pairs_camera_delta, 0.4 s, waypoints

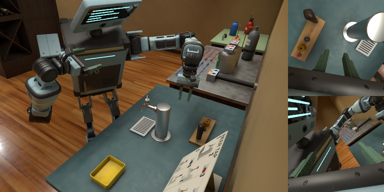R -243 -171 871, 61 -35 71, 69 67 -27, 110. L 217 10 1032, -12 92 37, -96 -19 18, 35. Base. Camera 1533, 2 -84 -54

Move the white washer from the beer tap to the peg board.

R: position x=+0 y=+0 z=+0 | L: position x=-137 y=-32 z=-31 rotation rx=-8.0 ry=+7.1 rz=+6.1 | base forward=+0 left=+0 turn_left=+0.0
